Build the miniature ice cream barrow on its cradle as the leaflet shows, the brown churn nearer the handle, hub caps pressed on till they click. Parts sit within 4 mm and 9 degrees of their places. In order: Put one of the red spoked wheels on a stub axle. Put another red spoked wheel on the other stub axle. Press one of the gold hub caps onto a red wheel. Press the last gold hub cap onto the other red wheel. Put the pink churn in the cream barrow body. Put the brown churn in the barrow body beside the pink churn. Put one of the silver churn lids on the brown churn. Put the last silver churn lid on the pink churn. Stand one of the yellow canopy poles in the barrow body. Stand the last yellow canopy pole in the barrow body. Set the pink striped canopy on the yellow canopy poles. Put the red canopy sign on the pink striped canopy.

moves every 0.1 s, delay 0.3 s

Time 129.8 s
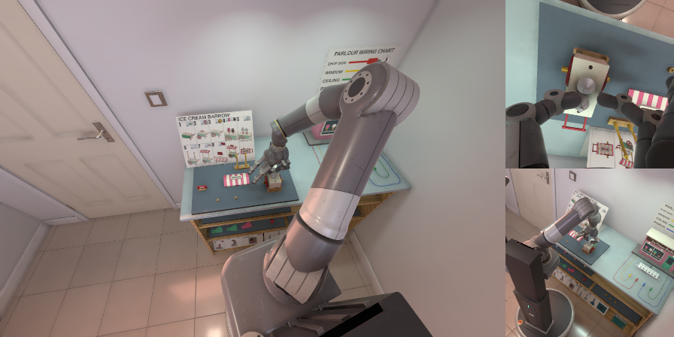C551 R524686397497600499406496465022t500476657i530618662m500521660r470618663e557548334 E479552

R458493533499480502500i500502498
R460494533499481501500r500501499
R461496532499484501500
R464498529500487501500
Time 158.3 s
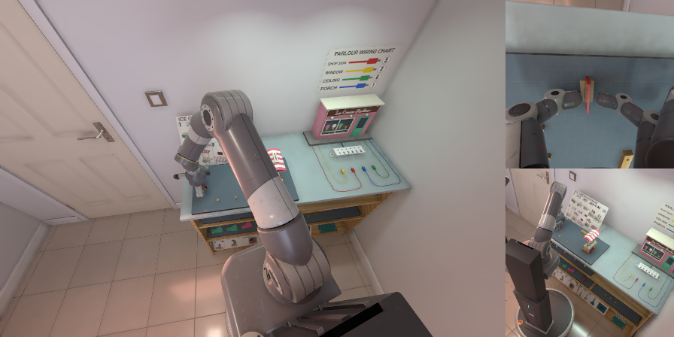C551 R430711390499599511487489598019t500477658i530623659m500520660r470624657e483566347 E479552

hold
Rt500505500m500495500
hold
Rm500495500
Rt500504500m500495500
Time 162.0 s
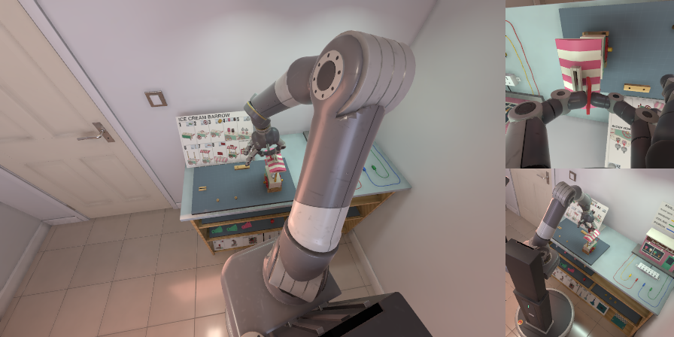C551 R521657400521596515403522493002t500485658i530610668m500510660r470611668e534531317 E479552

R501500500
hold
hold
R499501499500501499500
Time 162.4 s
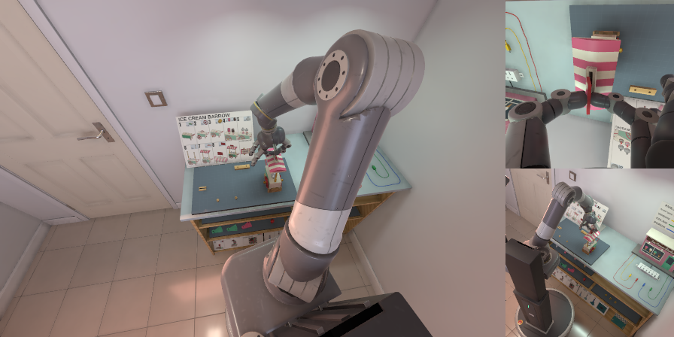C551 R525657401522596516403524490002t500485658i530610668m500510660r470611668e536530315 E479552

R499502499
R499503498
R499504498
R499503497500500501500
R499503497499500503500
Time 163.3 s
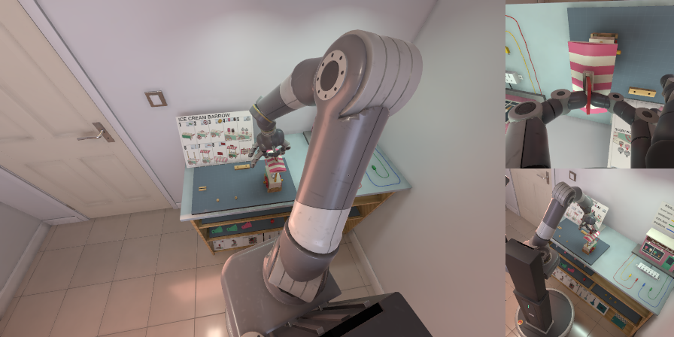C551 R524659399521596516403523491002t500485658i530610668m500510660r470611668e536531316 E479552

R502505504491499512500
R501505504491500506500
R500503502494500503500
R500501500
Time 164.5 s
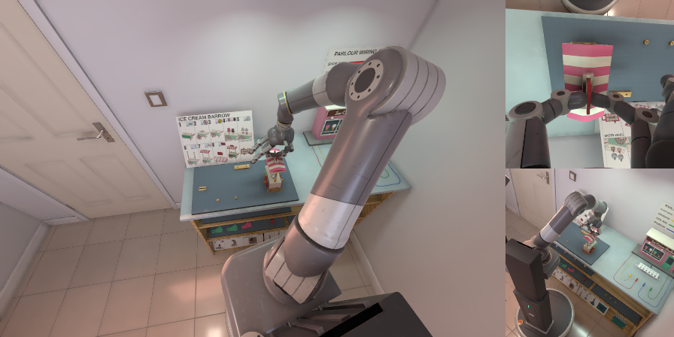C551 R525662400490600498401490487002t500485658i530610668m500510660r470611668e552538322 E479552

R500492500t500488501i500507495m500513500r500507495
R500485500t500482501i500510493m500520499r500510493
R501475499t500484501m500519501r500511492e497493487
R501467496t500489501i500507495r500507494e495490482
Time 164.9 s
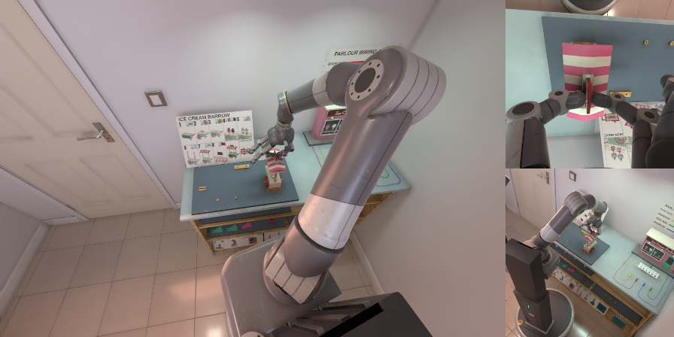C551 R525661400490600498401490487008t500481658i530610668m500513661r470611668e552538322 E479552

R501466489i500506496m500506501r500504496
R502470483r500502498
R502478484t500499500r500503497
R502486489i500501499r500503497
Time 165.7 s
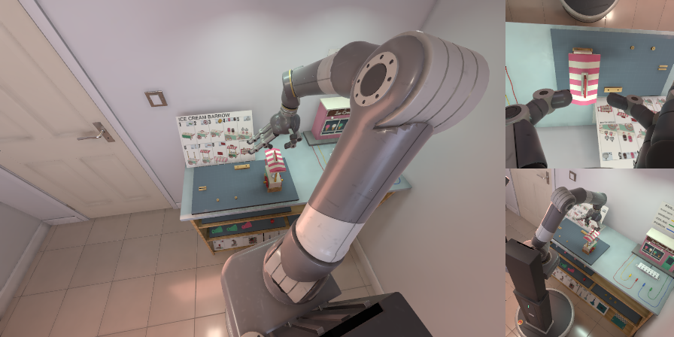C551 R527640393491600499401490487050t500462659i530623659m500535661r470620661e545529306 E479552

Rr500505496
hold
Rr500503497
hold
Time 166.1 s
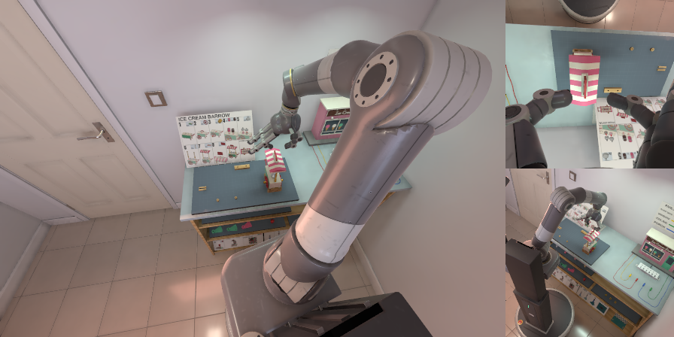C551 R527640393490600498401490487049t500463659i530623658m500535661r470619662e545529306 E479552

hold
hold
hold
hold
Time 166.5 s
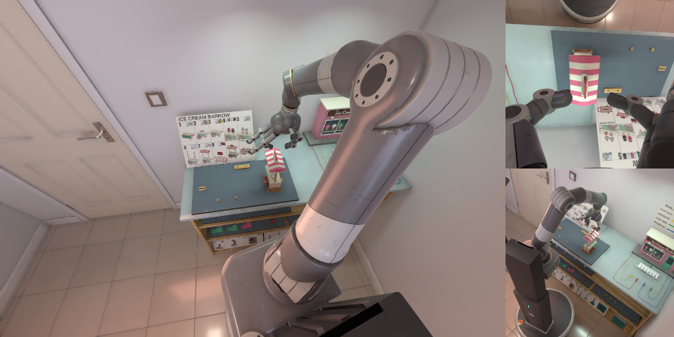C551 R527640393490600498401490487049t500463659i530623658m500535661r470624658e545529306 E479552

hold
hold
hold
hold
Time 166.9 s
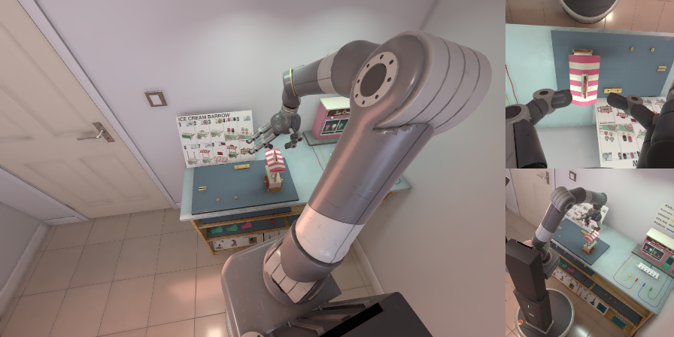C551 R527640393490600498401490487049t500463659i530623658m500535661r470624657e545529306 E479552

hold
hold
hold
hold
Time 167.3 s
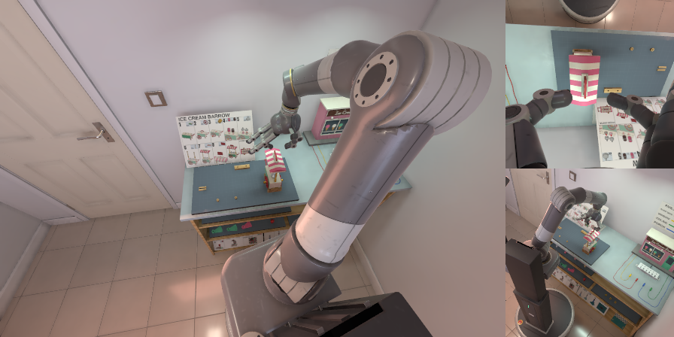C551 R527640393490600498401490487049t500463659i530623658m500535661r470624657e545529306 E479552

done
